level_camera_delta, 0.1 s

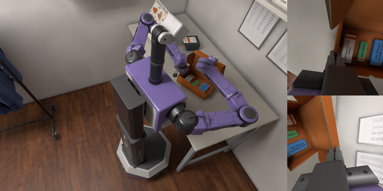R 467 827 827, 59 54 60, 38 -84 39, 7. L 305 1015 914, 27 93 27, 72 -1 -70, 9. Base. Camera 1086, 1 82 57, 100 -1 0

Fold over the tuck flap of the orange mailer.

R501517500497500503501 L500501501500500500498 B500500500
